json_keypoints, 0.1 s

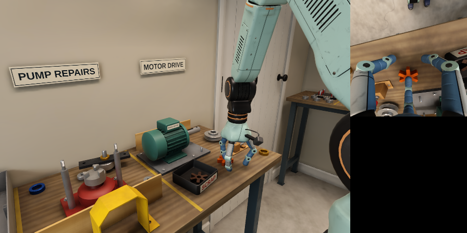R 349 -177 25, 1 -1 -100, 63 78 0, 63, tips 0 -39 147, 34 20 146, -35 20 146. Base. Camera -28 329 390, 77 -55 -31, -58 -81 -2
{"arm": {"points": [347.9, -176.9, 145.4, 322.5, -209.7, 25.4, 375.0, -145.3, 25.4], "thumb": [0.0, -39.2, 146.5], "index": [34.1, 19.5, 146.5], "middle": [-34.9, 19.7, 146.5]}, "base": [0.0, 0.0, 0.000]}

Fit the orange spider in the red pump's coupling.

{"arm": {"points": [343.0, -175.4, 151.6, 317.2, -208.2, 31.7, 369.7, -143.7, 31.6], "thumb": [0.0, -39.3, 146.5], "index": [34.3, 19.7, 146.5], "middle": [-33.9, 19.7, 146.4]}, "base": [-0.1, -0.2, 0.000]}
